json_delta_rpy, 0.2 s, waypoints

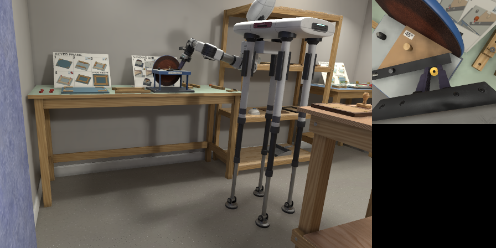R 727 266 1006, 40 23 -89, 50 -87 1, 19. Base. Camera -1113 1621 1111, 76 -60 -25, -61 -79 5

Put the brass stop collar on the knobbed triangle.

{"arm": {"position": {"x": -0.1, "y": 0.0, "z": -2.0}, "grip": 0.00}, "base": {"forward": 0.2, "left": 0.2, "turn_left": 0.0}}
